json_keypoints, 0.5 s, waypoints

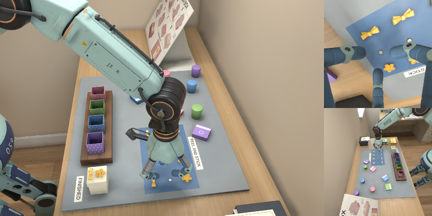R 538 -249 49, 0 0 -100, 86 50 0, 39, tips 0 -28 133, 24 14 133, -24 14 133. Base. Camera 438 -690 673, 15 74 -66, 98 -20 1
{"arm": {"points": [538.4, -248.6, 169.2, 512.3, -263.6, 49.3, 563.6, -233.7, 49.1], "thumb": [0.0, -28.2, 132.7], "index": [23.8, 13.7, 133.0], "middle": [-23.8, 13.7, 133.0]}, "base": [0.0, 0.0, 0.000]}

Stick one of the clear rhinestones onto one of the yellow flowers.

{"arm": {"points": [551.8, -249.9, 150.5, 535.4, -261.8, 30.5, 569.6, -239.8, 30.5], "thumb": [0.0, -20.4, 132.8], "index": [14.5, 8.5, 133.0], "middle": [-14.5, 8.5, 133.0]}, "base": [0.0, 0.2, 0.000]}
